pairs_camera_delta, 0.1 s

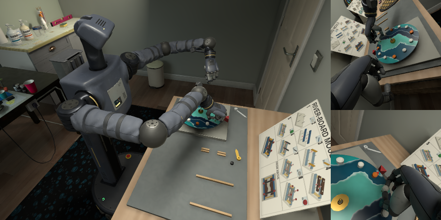R 260 50 974, 5 70 71, 100 -6 -1, 4, tips 17 33 106, 19 59 108, 7 44 66, -10 42 59, -21 41 53. L 257 -173 1146, 5 77 64, -3 -64 77, 14, tips 18 -27 106, 17 -67 107, 7 -43 74, -10 -40 66, -21 -39 60. Base. Camera 742, -5 -77 -64

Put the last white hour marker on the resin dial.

R: position x=+1 y=+3 z=+1 rotation rx=+0.1 ry=+0.0 rz=+0.0 grip=-3 thumb thumb_x=+0 thumb_y=+2 thumb_z=-1 index index_x=+1 index_y=-4 index_z=-2 middle middle_x=+0 middle_y=+0 middle_z=-1 ring ring_x=+0 ring_y=+0 ring_z=-1 little little_x=+0 little_y=+0 little_z=+0 | L: position x=+0 y=+0 z=+0 grip=-1 thumb thumb_x=+0 thumb_y=+0 thumb_z=+0 index index_x=+0 index_y=+0 index_z=+0 middle middle_x=+0 middle_y=+0 middle_z=+0 little little_x=+0 little_y=+0 little_z=+0 | base forward=+0 left=+0 turn_left=+0.0
